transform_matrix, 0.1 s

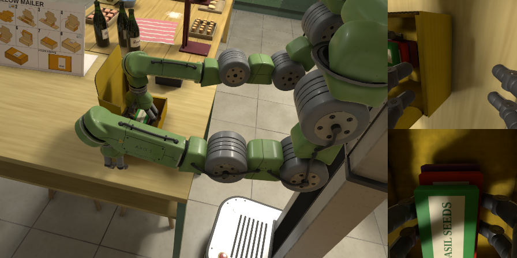R 597 -5 811, 0 0 -100, 98 20 0, 52, tips 19 -35 146, 18 33 146, -18 33 146, -18 -35 147. L 564 175 864, 10 -49 -87, -16 85 -50, 90, tips 18 53 147, 18 -53 147, -18 -53 147, -18 53 147. Base. Camera 219 668 1538, 17 -69 -70, -94 -33 9
right matrix: -0.198 0.980 -0.004 0.597 0.980 0.198 -0.002 -0.005 -0.001 -0.004 -1.000 0.811; gripper: 0.052; thumb: 0.019 -0.035 0.146; index: 0.018 0.033 0.146; middle: -0.018 0.033 0.146; ring: -0.018 -0.035 0.147
left matrix: -0.982 -0.163 0.099 0.564 -0.191 0.851 -0.489 0.175 -0.005 -0.499 -0.867 0.864; gripper: 0.090; thumb: 0.018 0.053 0.147; index: 0.018 -0.053 0.147; middle: -0.018 -0.053 0.147; ring: -0.018 0.053 0.147
base: 0.000 0.000 0.000

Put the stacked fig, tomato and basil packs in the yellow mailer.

right matrix: -0.197 0.980 -0.001 0.597 0.980 0.197 -0.002 -0.006 -0.001 -0.001 -1.000 0.799; gripper: 0.037; thumb: 0.019 -0.029 0.146; index: 0.018 0.025 0.145; middle: -0.018 0.025 0.145; ring: -0.018 -0.027 0.146
left matrix: -0.982 -0.163 0.099 0.564 -0.191 0.852 -0.488 0.175 -0.004 -0.498 -0.867 0.864; index: 0.018 -0.054 0.147; middle: -0.018 -0.054 0.147
